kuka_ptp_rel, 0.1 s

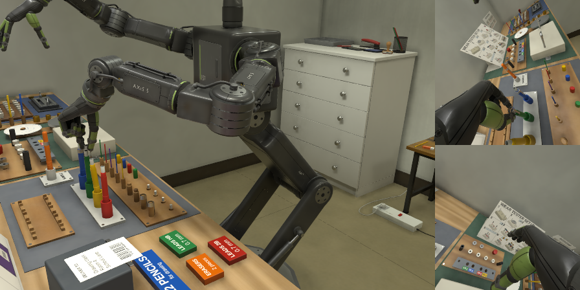R joints 106 37 -72 74 -108 90 -146, 606 -232 356, 0 0 -100, 100 0 0, 96, tips 15 -12 123, 21 106 124, 4 106 125, -13 107 122, -28 104 102. L joints 78 48 -71 102 84 -64 0, 512 138 148, 1 0 -100, -62 79 -1, 3, tips 15 -33 125, 16 -58 126, 7 -44 69, -10 -41 62, -22 -40 55. Torso joints 378. Base. Camera 629 1128 505, -41 -84 -36, -90 44 0

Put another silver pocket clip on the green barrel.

L: PTP_REL {A1 -0.22, A2 -0.08, A3 -0.05, A4 -0.29, A5 -0.09, A6 0.21, A7 -0.27}
L: GRIP(0.1)
